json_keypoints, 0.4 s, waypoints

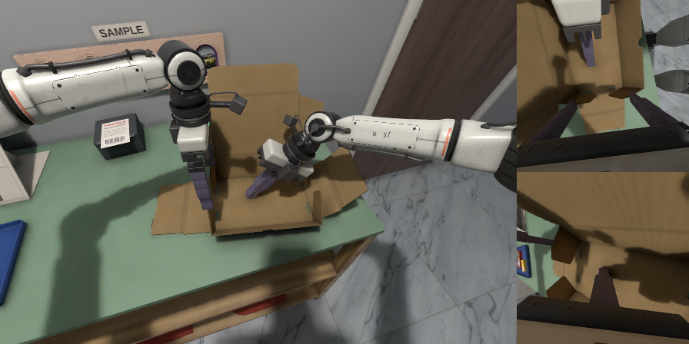R 500 3 776, -3 58 -81, 6 -81 -58, 0. L 479 100 859, -9 -1 -100, -99 -7 9, 126. Base. Head -2 50. Camera 144 -3 1284, 64 -2 -76, -4 -100 0
{"right": {"points": [504.0, -67.5, 873.2, 499.4, 10.6, 781.7, 500.6, -5.6, 770.0]}, "left": {"points": [490.5, 100.7, 978.2, 406.9, 94.7, 865.6, 551.5, 105.1, 851.9]}, "base": [0.0, 0.0, 0.000], "head": [-0.037, 0.874]}

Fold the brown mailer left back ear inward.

{"right": {"points": [503.4, -66.5, 857.6, 498.4, 10.0, 764.8, 499.6, -6.7, 753.1]}, "left": {"points": [477.0, 99.5, 958.2, 403.3, 94.9, 838.9, 548.4, 105.2, 837.6]}, "base": [0.1, -0.1, -0.001]}
